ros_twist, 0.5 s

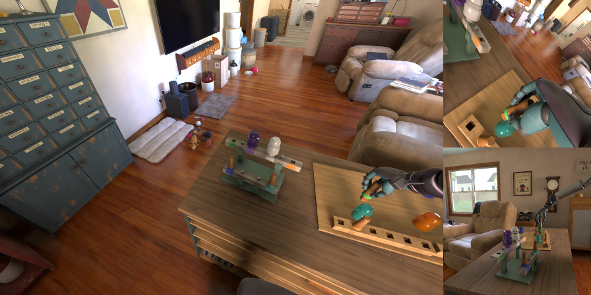R 534 -151 210, 0 0 -100, 91 41 0, 17, tips 16 32 123, 24 63 125, 6 66 125, -10 43 56, -22 42 51. Base. Camera 17 186 736, 66 30 -69, 41 -91 0

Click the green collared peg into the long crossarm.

twist: {linear: {x: 0.050, y: 0.230, z: 0.067}, angular: {x: 0.00, y: 0.00, z: -0.06}}
gripper: {position: 0.002}
thumb: {thumb_x: 0.000, thumb_y: 0.000, thumb_z: 0.000}
index: {index_x: 0.000, index_y: 0.000, index_z: 0.000}
middle: {middle_x: -0.001, middle_y: -0.002, middle_z: 0.000}
ring: {ring_x: 0.000, ring_y: 0.000, ring_z: 0.000}
little: {little_x: 0.000, little_y: 0.000, little_z: 0.000}
cmd_vel: {linear: {x: 0.000, y: 0.000}, angular: {z: 0.000}}
